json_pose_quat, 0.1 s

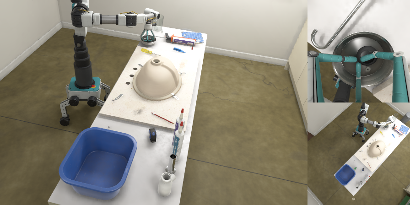R 602 141 -7, 0 0 -100, 1 -100 0, 11, tips 0 -12 167, 11 6 167, -10 5 167. Base. Camera 467 -2176 1228, 8 76 -65, 100 -5 7
{"arm": {"position": [0.602, 0.141, -0.007], "rotation": [0.001, -1.000, -0.005, -0.002], "gripper": 0.011, "thumb": [0.000, -0.012, 0.167], "index": [0.011, 0.006, 0.167], "middle": [-0.010, 0.005, 0.167]}, "base": [0.000, 0.000, 0.000]}

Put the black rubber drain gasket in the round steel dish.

{"arm": {"gripper": 0.015, "thumb": [0.000, -0.015, 0.167], "index": [0.013, 0.008, 0.167], "middle": [-0.012, 0.007, 0.167]}}
